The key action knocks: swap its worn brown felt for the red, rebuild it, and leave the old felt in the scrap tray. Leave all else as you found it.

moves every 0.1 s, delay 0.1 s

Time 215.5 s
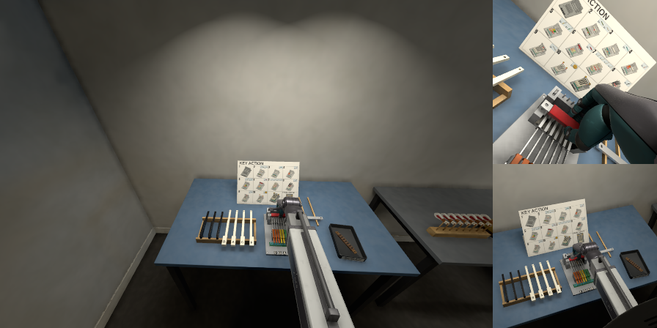C534 R549693409500600500502500600015t515531622i524560622m506561624r492529572l484530562e551640357

R501504500
R501503501500501501500
hold
R500501501501499500500
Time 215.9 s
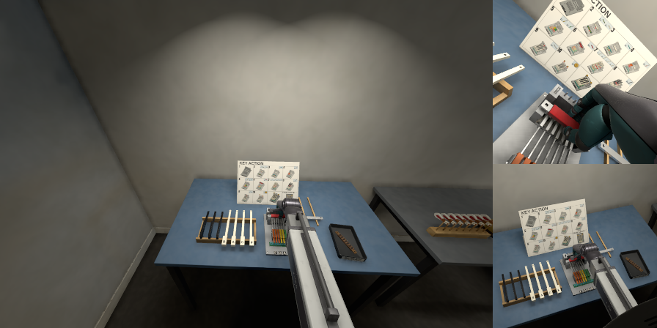C534 R549695409500600500502500600015t515531622i524561622m506560624r492529572l484530562e551642357

R500501500501498500500
R501501500500500500500l499500502
R501501501500502500500
R500502501500500500500
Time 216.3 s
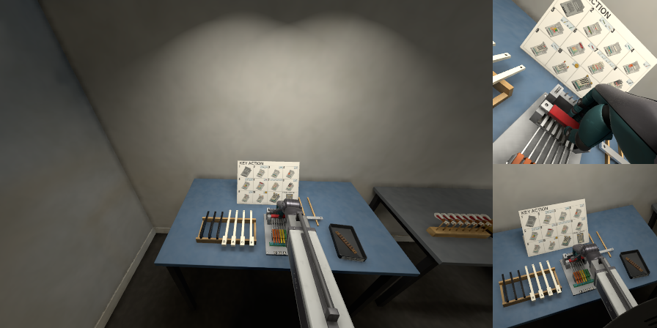C534 R549695409500600501502499600015t515531622i524561623m506560624r492529572l484530562e551642357

R500502500500498500500
R501502501m500495498
R501501501
R501501501500501500500
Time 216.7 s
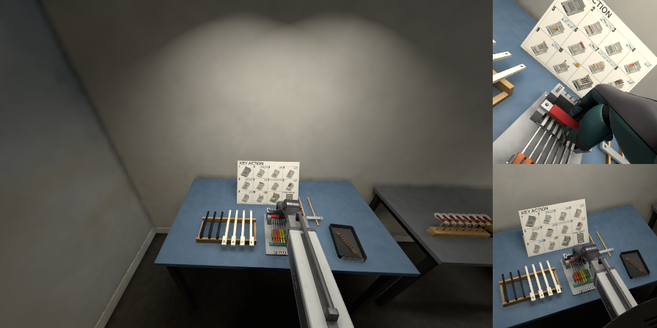C534 R549696409500600501501499600015t515531622i524561623m506560624r492529571l482529563e551643357

hold
hold
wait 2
R500502501499500500500
R500504501
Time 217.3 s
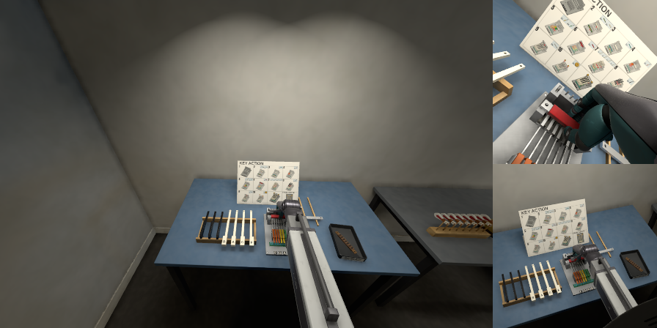C534 R549696409500600501502499600015t515531622i524561622m506560623r492529571l482529563e551643357

R500503501499500500500
hold
hold
R501501501t500507498i500498499m500498499r500500499
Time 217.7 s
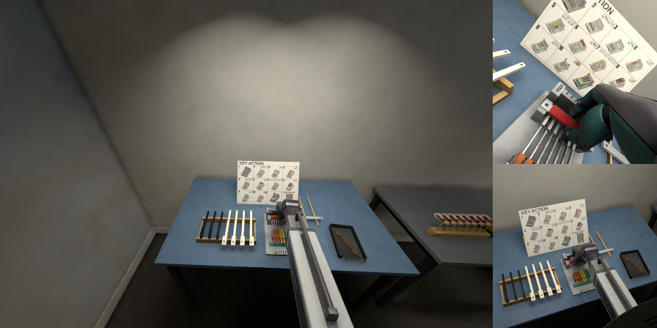C534 R549697409500600500502500600015t515531622i524561623m506560623r492529571l482529563e551643357

Rt501500500i500499500m500499500r500499500l500500501
Rt500499500i500501500m500501500r500500499l500500499
Rm500501500r500500499l500500499
R500501500t500500499i500501501m500501500r500501500l501500500
Rt500499500i500502500m500502500l500500501
Rt500495500i500506501m500505500r500500501
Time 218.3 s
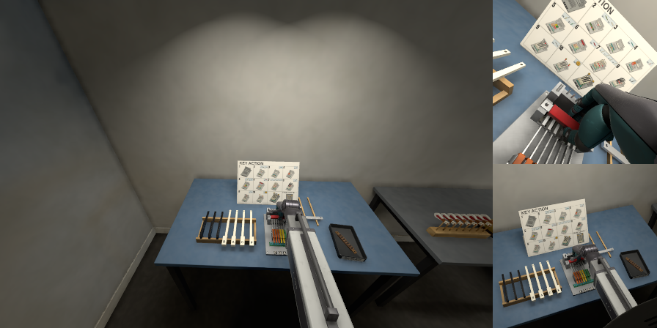C534 R549698409500600500502500600019t516528622i524562623m507562624r492529571l482529563e551644357

Rt500493500i500510500m500510499r500501503l500501503
Ri500509500
Rt500498500i500505500r500501503
Ri500501499m500505500r500501503l501501502
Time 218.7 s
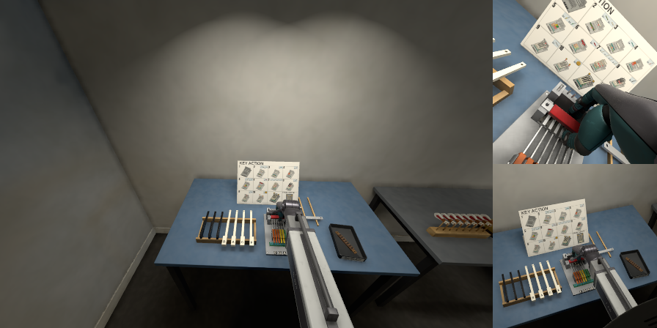C534 R549698409500600500502500600033t515522622i524572624m507569622r492530574l482530565e551644357

Rr500501503l500502505
R501496501m499505501
R501487502
R500476501500499500500
